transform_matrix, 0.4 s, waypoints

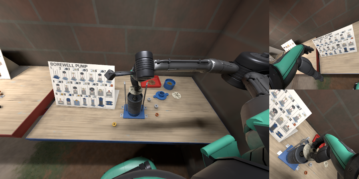R 431 -159 985, 2 -11 -99, 98 -17 4, 13, tips 15 32 124, 23 60 125, 6 60 125, -10 42 56, -22 41 51. L 425 246 1211, 0 0 -100, -100 0 0, 96, tips 15 12 123, 21 -106 124, 4 -106 125, -13 -107 122, -28 -104 102. Base. Head -20 40. Camera 128 -30 1308, 64 -26 -72, -34 -94 4
right matrix: 0.178 0.984 0.025 0.431 0.978 -0.174 -0.112 -0.159 -0.105 0.044 -0.993 0.985; gripper: 0.013; thumb: 0.015 0.032 0.124; index: 0.023 0.060 0.125; middle: 0.006 0.060 0.125; ring: -0.010 0.042 0.056; little: -0.022 0.041 0.051
left matrix: 0.001 -1.000 0.004 0.425 -1.000 -0.001 0.003 0.246 -0.003 -0.004 -1.000 1.211; gripper: 0.096; thumb: 0.015 0.012 0.123; index: 0.021 -0.106 0.124; middle: 0.004 -0.106 0.125; ring: -0.013 -0.107 0.122; little: -0.028 -0.104 0.102
base: 0.000 0.000 0.000
head: -0.349 0.699

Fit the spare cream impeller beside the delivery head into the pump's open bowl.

right matrix: 0.178 0.984 0.026 0.430 0.979 -0.174 -0.110 -0.158 -0.103 0.045 -0.994 0.967; gripper: 0.001; thumb: 0.017 0.050 0.117; index: 0.022 0.051 0.122; middle: 0.005 0.051 0.121; ring: -0.011 0.043 0.056
left matrix: 0.000 -1.000 0.000 0.425 -1.000 0.000 0.000 0.247 0.000 0.000 -1.000 1.211
base: -0.001 0.000 -0.001
head: -0.345 0.696
